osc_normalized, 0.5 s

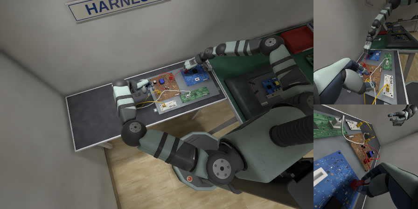R 593 -98 52, 23 -1 -97, 21 98 4, 7, tips 10 24 105, 13 51 106, 6 37 55, -8 36 49. L 514 218 189, -50 -34 -80, -56 83 -1, 12, tips 13 -22 104, 12 -57 105, 5 -37 62, -8 -34 55. Base. Camera 183 385 985, 30 -18 -94, -50 -87 1

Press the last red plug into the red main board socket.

[0.001, -0.002, 0.001, 0.013, 0.060, -0.002, 1.00, 0.000, 0.007, -0.003, 0.002, -0.006, 0.001, 0.000, 0.004, -0.007, 0.000, 0.000, 0.000, 0.000, 0.000, 0.000, 0.000, 0.000, 0.000, 0.70, 0.000, 0.000, 0.000, 0.000, 0.000, 0.000, 0.000, 0.000, 0.000, 0.000, 0.000, 0.000, 0.000, 0.000, 0.000]
